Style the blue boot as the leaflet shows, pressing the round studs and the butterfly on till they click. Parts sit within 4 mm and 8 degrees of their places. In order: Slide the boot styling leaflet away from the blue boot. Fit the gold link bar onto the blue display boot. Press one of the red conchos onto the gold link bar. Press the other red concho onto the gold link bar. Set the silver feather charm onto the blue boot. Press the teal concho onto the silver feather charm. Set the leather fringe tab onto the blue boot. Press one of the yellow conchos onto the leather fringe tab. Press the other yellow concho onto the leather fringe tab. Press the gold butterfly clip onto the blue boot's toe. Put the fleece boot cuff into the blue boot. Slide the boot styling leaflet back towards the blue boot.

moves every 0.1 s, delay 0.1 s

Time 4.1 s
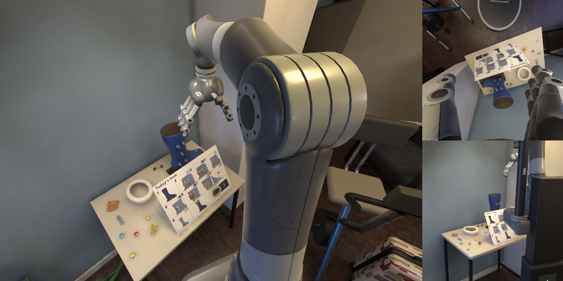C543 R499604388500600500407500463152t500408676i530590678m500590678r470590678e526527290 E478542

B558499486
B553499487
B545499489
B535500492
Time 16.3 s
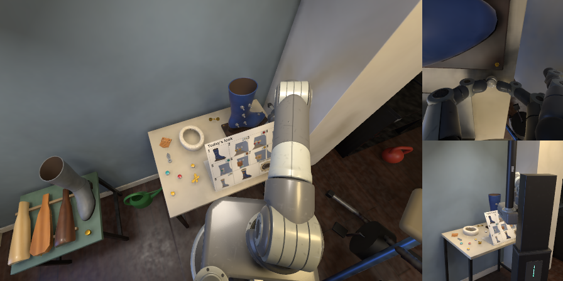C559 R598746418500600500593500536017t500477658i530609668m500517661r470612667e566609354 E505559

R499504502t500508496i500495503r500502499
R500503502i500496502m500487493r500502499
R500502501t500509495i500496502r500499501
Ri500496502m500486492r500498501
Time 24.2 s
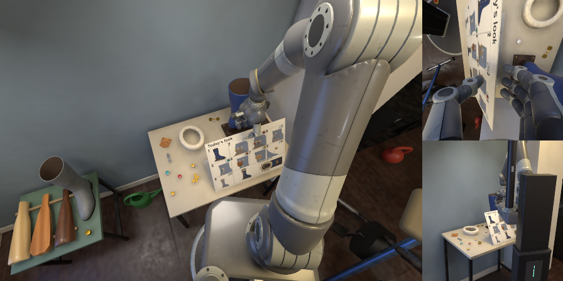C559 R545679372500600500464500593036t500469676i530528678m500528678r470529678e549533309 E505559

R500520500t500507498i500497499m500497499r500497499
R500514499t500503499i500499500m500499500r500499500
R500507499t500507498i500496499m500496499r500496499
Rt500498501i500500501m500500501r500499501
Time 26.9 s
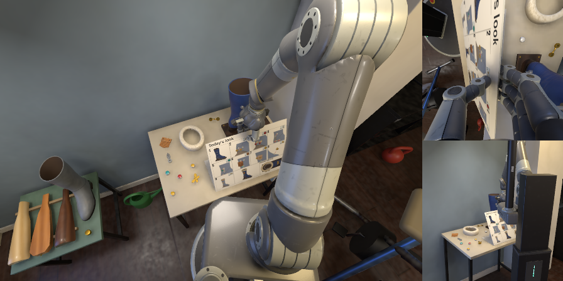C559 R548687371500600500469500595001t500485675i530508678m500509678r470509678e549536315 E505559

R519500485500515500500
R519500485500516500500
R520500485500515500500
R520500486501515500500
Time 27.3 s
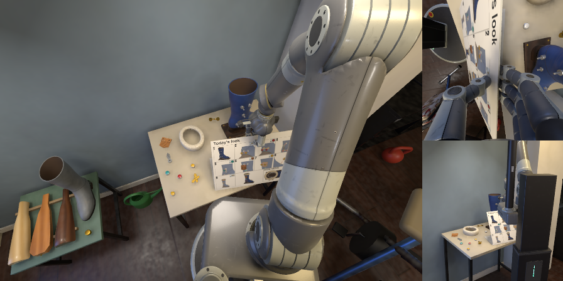C559 R556687364500600499492501600000t500485675i530507677m500509678r470510678e551535312 E505559

R519500486500516500500
R518500488500516500500
R516501492500515500500
R516501496500515500500
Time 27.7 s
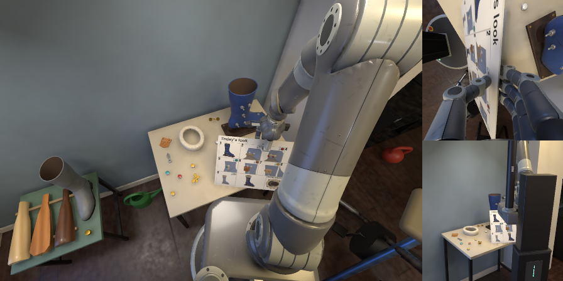C559 R564687359500600500516500599000t500486675i530508677m500509678r470510678e554533309 E505559

R516500498500515500500
R516500499500515499500
R516500499500515499500
R516499499501515500500
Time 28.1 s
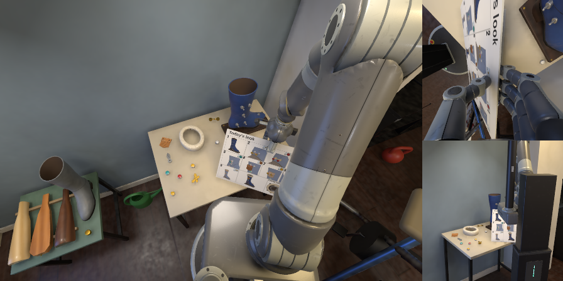C559 R572687357500600499538501592000t500486675i530508678m500509678r470509678e555533309 E505559

R516499498501515500500
R516499498500515500500
R515500499500515500500
R515500499500516499500
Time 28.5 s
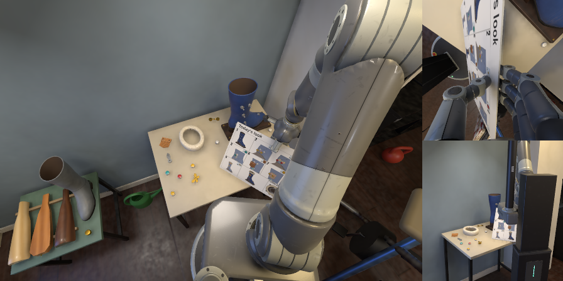C559 R579687357500600500559501581000t500486675i530508678m500509678r470509678e557534310 E505559

R516499499501516499500
R516499499501515500500
R517500498500515500500
R516500498500515500500
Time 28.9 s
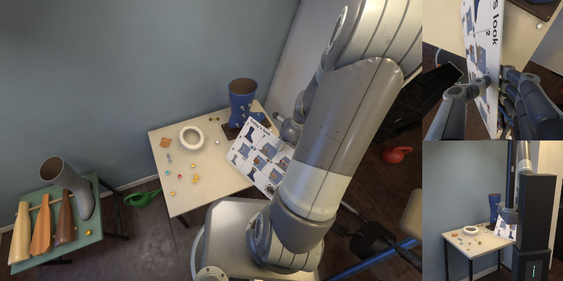C559 R586687356500600500577500564000t500486675i530508678m500509678r470509678e558535311 E505559

R515500498500515499500t500512495i500494498m500492497r500491497
R515500499500515499500
R513499499500512500500
R509500499501509500500
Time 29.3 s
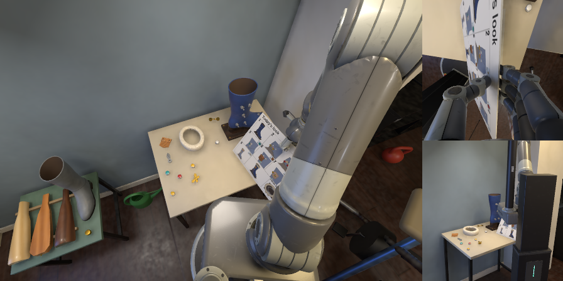C559 R593687355500600500590500544000t500486675i530507678m500509678r470510678e560536312 E505559

R505500499501505499500
hold
hold
R507500503
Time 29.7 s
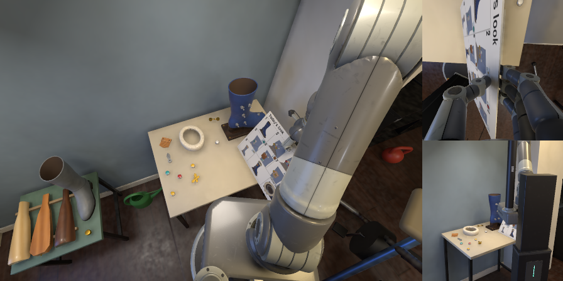C559 R595687355500600500593500537000t500485675i530508678m500509678r470509678e560536312 E505559

R515500506
R524500510
R529500511
R531500512
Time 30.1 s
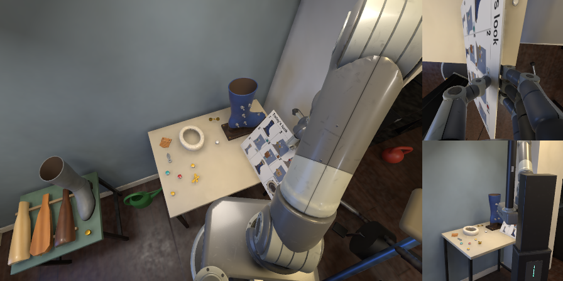C559 R601687358500600500593500537000t500485675i530508678m500508678r470509678e563538314 E505559

R530499512
R530500512
R530500511
R525499509
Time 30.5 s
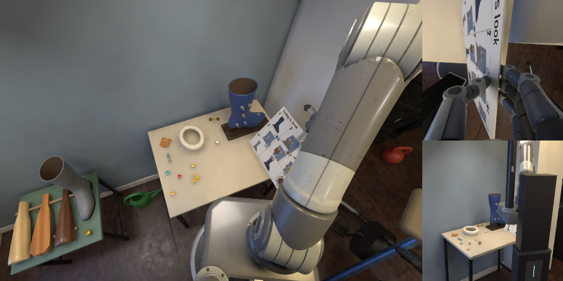C559 R615687363499600500593501537000t500485675i530508678m500508678r470509678e570543318 E505559

R519500507
R509500504
hold
hold
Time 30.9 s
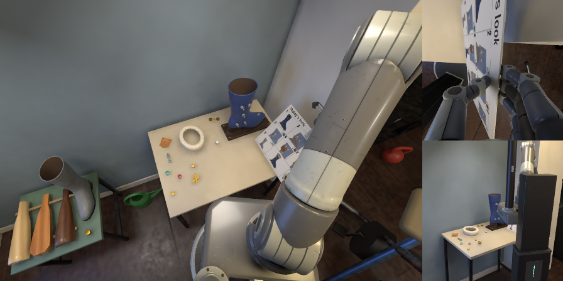C559 R623687366499600500593501537000t500485675i530508678m500508678r470508678e574546320 E505559

hold
hold
Ri500495498m500492496r500494498
Rt500500502i500512504m500504502r500506502
Rt500472509i500541508m500527507r500552507
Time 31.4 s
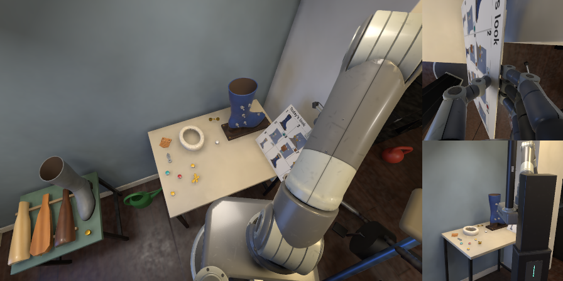C559 R623687366500600500593500537000t500486675i530508678m500508678r470509678e574546320 E505559

Rt500442507i500587496m500559506r500582499
Rt500435501i500592481m500569499r500596479
Rt500450494i500564478m500543496r500562477
Rt500468492i500528485m500529493r500531482
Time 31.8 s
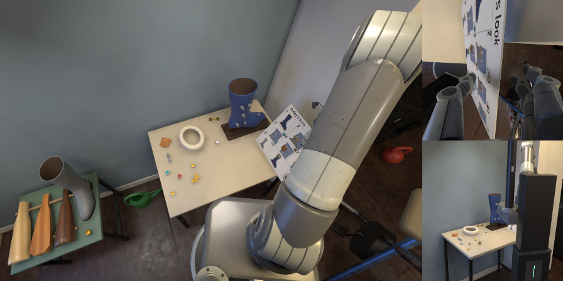C559 R623687366500600500593500537099t500440684i530587680m500562686r470588680e574546320 E505559

Rt500483494i500516489r500512491
Rt500492497i500512491m500509497r500510492
R500499500t500496498
R500495500
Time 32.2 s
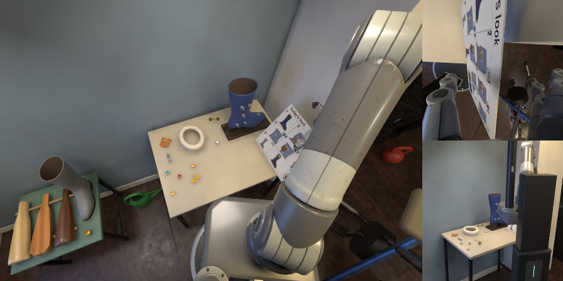C559 R623687366500600500593500537152t500410677i530621660m500590679r470621660e574546320 E505559

R500491500
R500487500
R500485500t500503500m500496500
R500484500t500511500m500488500
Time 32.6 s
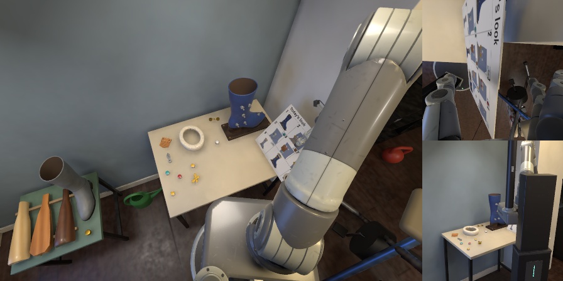C559 R623684366500600500593500537152t500408676i530624658m500590678r470624658e572544318 E505559

R499482500498501500500t500511500
R493480499495504500500t500510499m500490499
R486480498491507500500t500508499m500490499
R472485496488509499500t500507499m500489499
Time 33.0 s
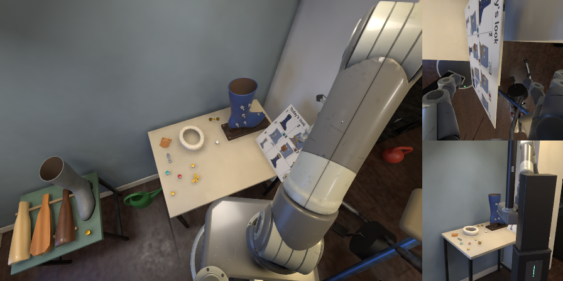C559 R622676366500600497594501534134t500420676i530624658m500577679r470624658e568541316 E505559

R459492494488511499500t500506500m500488500
R452499491489510499500t500507500m500487500
R450503490491509498500t500507500m500487500
R450506490493508498500t500508500m500488500
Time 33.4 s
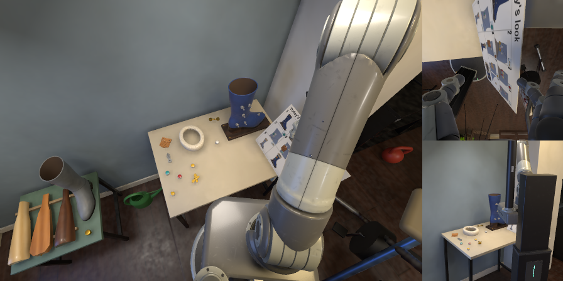C559 R606671363500598481598504519111t500428676i530624658m500562678r470624658e557540318 E505559

R450508490494507499500t500509500m500488499
R450509490495507499500t500509500m500488494
R450510490496507499500t500510500m500488489
R450510490496507498500t500510499m500487484
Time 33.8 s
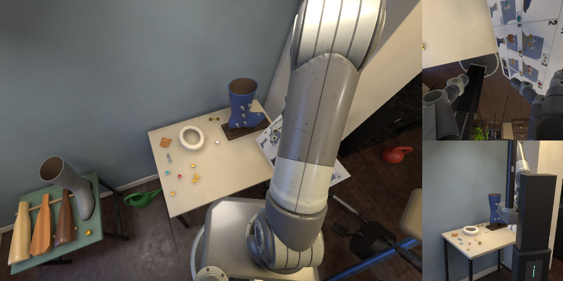C559 R584674358500596473600502507086t500437676i530624658m500546676r470624658e545538317 E505559

R451510490496507498500t500510500m500489489
R451510490497507499500t500510499m500490494
R451510490498507499500t500512491m500498498
R452510490498508498500t500512487m500496499
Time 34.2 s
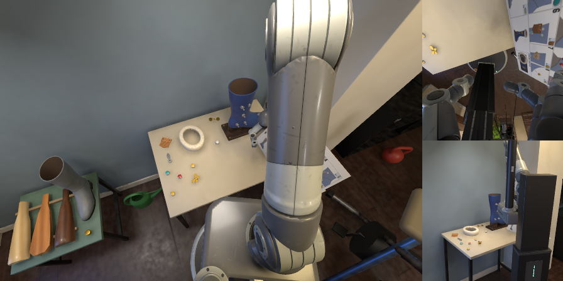C559 R561679353500595468600498495059t500448676i530624658m500531661r470624658e535538316 E505559

R451510491498508498500t500512484
R450509491498509498500t500511489
R451508490499509498500t500508494
R451508490499510498500t500506498
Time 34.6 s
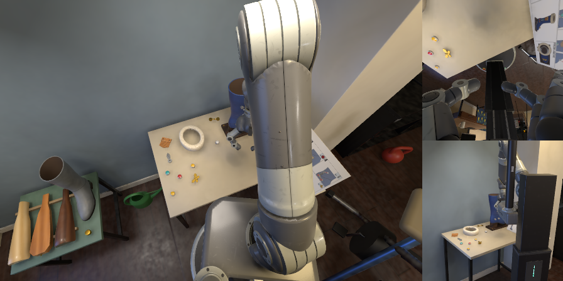C559 R537684348500594465598493481038t500466658i530624658m500527660r470624658e522540314 E505559

R451508491500511498500t500495505i500500499m500496499r500500499
R451508492500512497500t500494503i500501499m500499500r500501499
R451508492500513497500t500502500
R451507493501514497500t500506498m500502501
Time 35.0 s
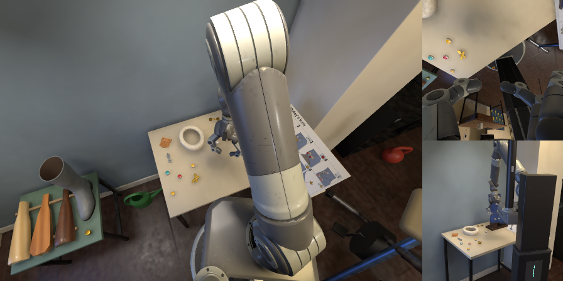C559 R517687345498594465593489466037t500465660i530621660m500525659r470621660e514541312 E505559

R452507495502515497500i500504497r500504497
R457508497503516497500m500501500
R462509499504517497500i500501499r500501499
R468510501504517498500
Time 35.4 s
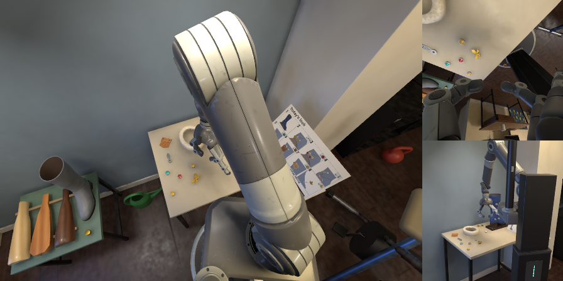C559 R496691342496595468582485445033t500470658i530624657m500527660r470624657e504544309 E505559

R473512503504517498500
R479513507505517498500
R484515509505517498500
R490517512505516498500
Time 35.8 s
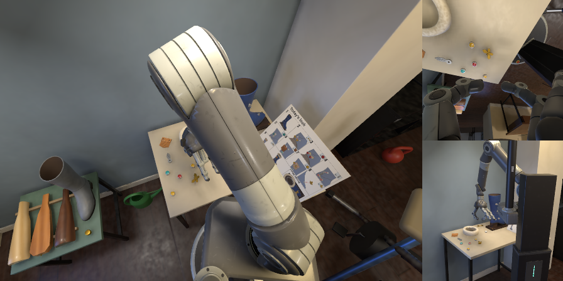C559 R482697344492597476561486422033t500471658i530624657m500527660r470624657e494548306 E505559

R495518514505516498500
R500516513504514498500
R503512510504510499500
R502506506
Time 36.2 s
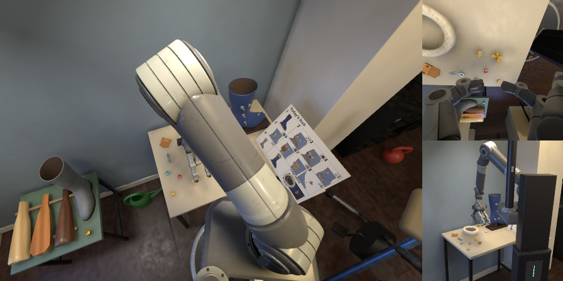C559 R480704350491598483543488410033t500471658i530624657m500527660r470624657e490553307 E505559

R501501502501501500500
hold
R500500500
hold
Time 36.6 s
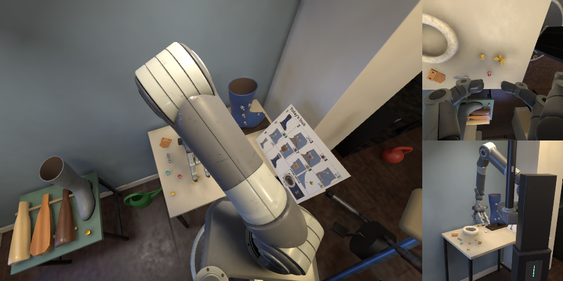C559 R481705351491599486539490408033t500471658i530624657m500527660r470624657e489554308 E505559

B507500500
B519500500
B531500500
B542500500
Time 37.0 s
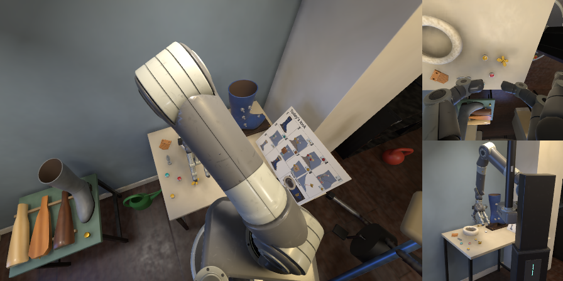C559 R481705351491599486539491408033t500471658i530624657m500527660r470624657e489554308 E505559

B551500500
B557500500
B561500500
B561500500
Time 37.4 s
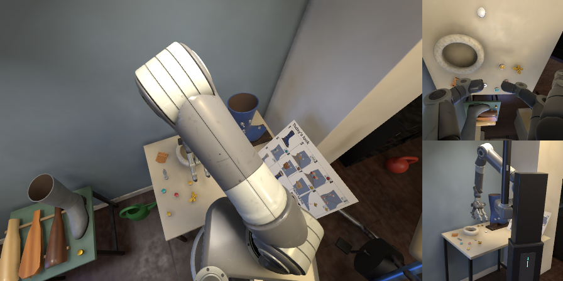C559 R481705351491599486539491408033t500471658i530624657m500527660r470624657e489554308 E505559

B559500500
B554500500
B546500500
B536500500
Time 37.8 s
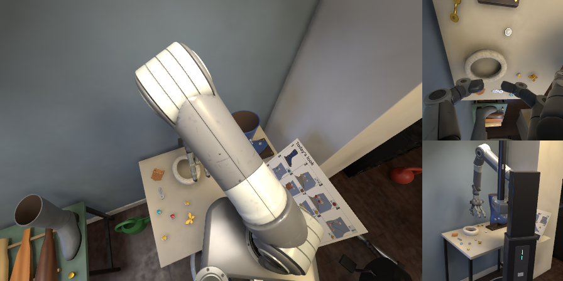C559 R481706351491599486539490408033t500471658i530624657m500527660r470624657e489554305 E505559

B525500500
B512500500
hold
hold
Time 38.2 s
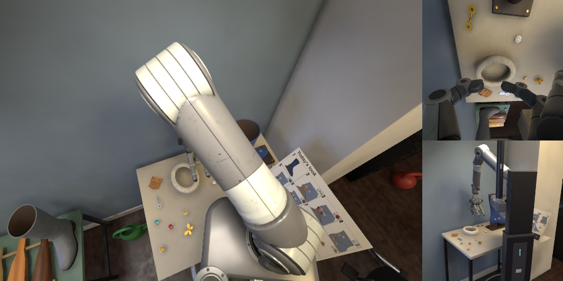C559 R481706351491599486539490408033t500471658i530624657m500527660r470624657e489554308 E505559

hold
hold
hold
hold
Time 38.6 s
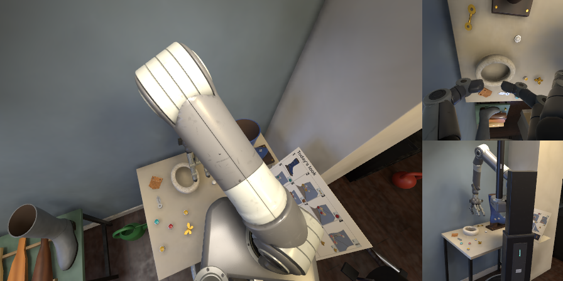C559 R481705351491599486539490408033t500471658i530624657m500527660r470624657e489554308 E505559

R506506506501504499500
R512514514502509499500
R518521521503512499500
R523525525504515498500
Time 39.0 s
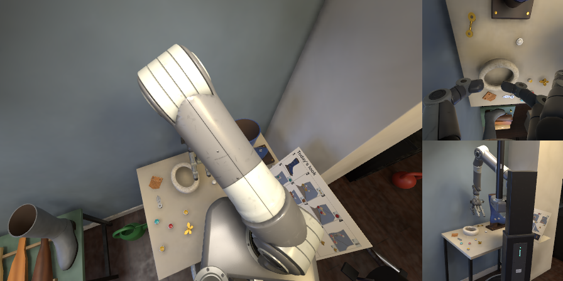C559 R484710356491599489530492405033t500471658i530624657m500527660r470624657e489556311 E505559

R527526527504515497500
R529527527504514497500
R530527526504514498500
R529526524503513498500
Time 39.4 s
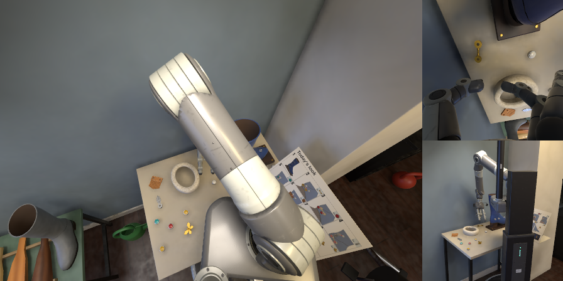C559 R497722368493600496508496400033t500471658i530624657m500527660r470624657e489566320 E505559

R527526521502513497500
R523526518502514496500
R516522513502512496500
R509517508501509497500
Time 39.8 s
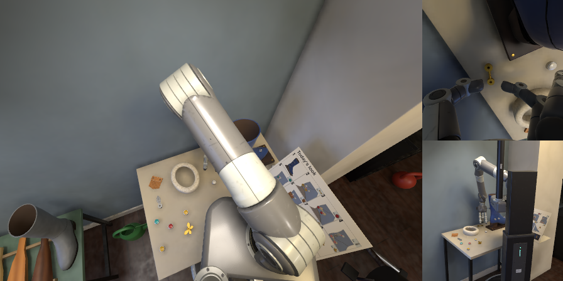C559 R508734377498600499487499401033t500471658i530624657m500527660r470624657e490578329 E505559

R503509503501505498500
hold
hold
hold
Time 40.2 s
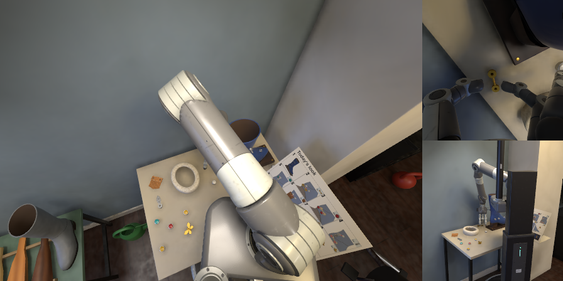C559 R509737378500600500480500402033t500471658i530624657m500527660r470624657e488584330 E505559

hold
R500511499
R501520498
R501520499
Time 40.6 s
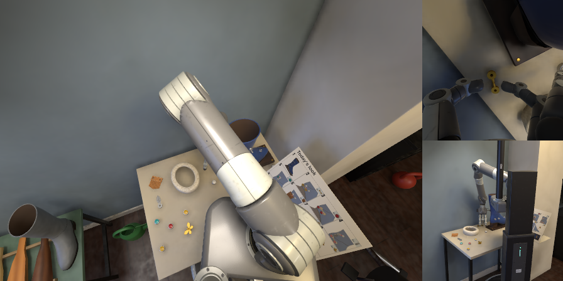C559 R509740378500600500480500402033t500471658i530624657m500527660r470624657e488585331 E505559

R500515500
R500512500
R500511500
R500507500
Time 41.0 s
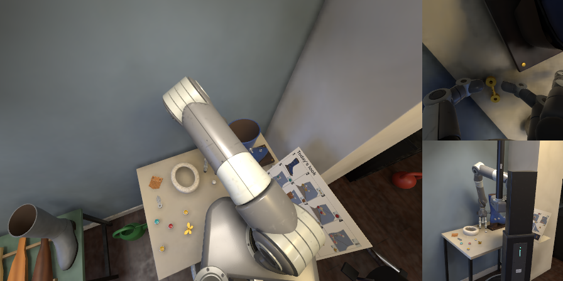C559 R509747378500600500480500402033t500471658i530624657m500527660r470624657e488591334 E505559

hold
hold
Rt500504500m500496500
Rt500505500m500495500
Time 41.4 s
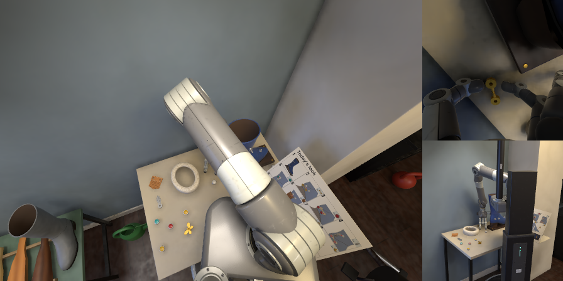C559 R509748378500600500480500402032t500471658i530624657m500527660r470624657e488592334 E505559

Rm500495500
Rt500504499m500495500
Rm500495500
Rt500503500m500495500
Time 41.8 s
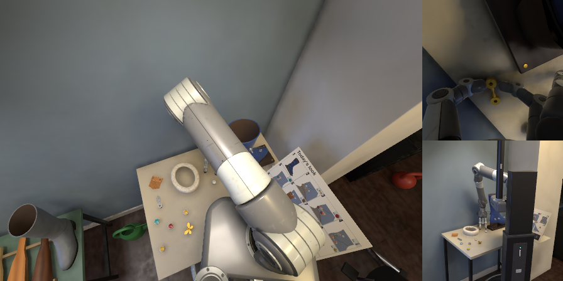C559 R509748378500600500480500402021t500476658i530624657m500520660r470624657e488592334 E505559

Rt500503500m500495500
Rt500504500m500495500
Rt500500499m500499500
Rt500502498i500498502m500495497r500498502
Ri500496504r500496504
